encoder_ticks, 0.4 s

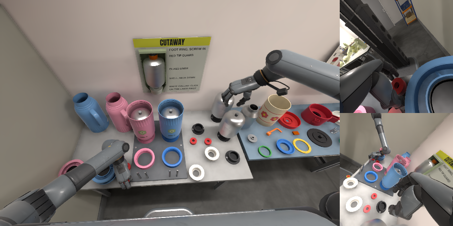R joints 47 81 -53 97 121 -61 -64, 543 -311 378, 0 0 -100, 20 98 0, 34, tips 17 21 123, 26 72 125, 6 72 125, -13 40 67. L joints 14 32 -47 73 68 -85 -130, 333 232 21, 0 0 -100, 90 43 0, 56, tips 17 -11 123, 27 -83 125, 6 -83 124, -13 -40 67. Torso joints 801. Base. Camera 125 -4 869, 61 -3 -79, -5 -100 0
2578,2974,1443,3150,3424,1355,1319,34,17,21,123,26,72,125,6,72,125,-13,40,67,2210,2414,1509,2875,2816,1083,567,56,17,-11,123,27,-83,125,6,-83,124,-13,-40,67,801,0,0,2048

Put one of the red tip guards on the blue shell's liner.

2578,2974,1443,3151,3424,1355,1319,35,17,22,124,26,72,125,6,73,125,-13,40,66,2209,2414,1509,2876,2817,1082,567,45,17,-17,123,27,-78,125,6,-78,124,-13,-40,67,801,0,0,2048
